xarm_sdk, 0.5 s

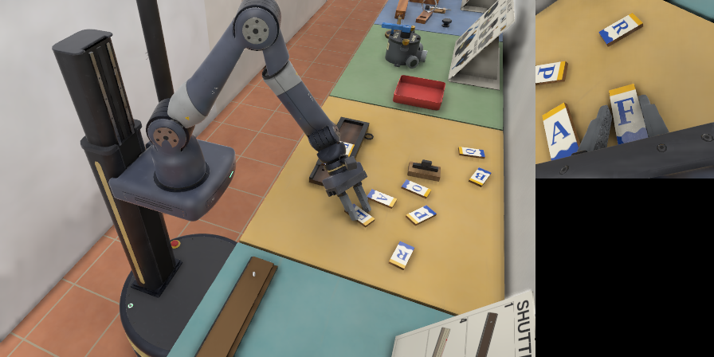R 583 41 18, 61 -35 -72, -49 -87 1, 40. Base. Camera 635 -730 795, -28 69 -67, 93 37 -1
arm.set_servo_cartesian([583.0, 41.5, 17.5, 179.0, -44.3, -28.6])
arm.set_gripper_position(308)
base.move(0.0, 0.0, 0.0)

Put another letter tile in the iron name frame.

arm.set_servo_cartesian([583.2, 41.3, 26.3, 179.1, -44.3, -28.7])
arm.set_gripper_position(203)
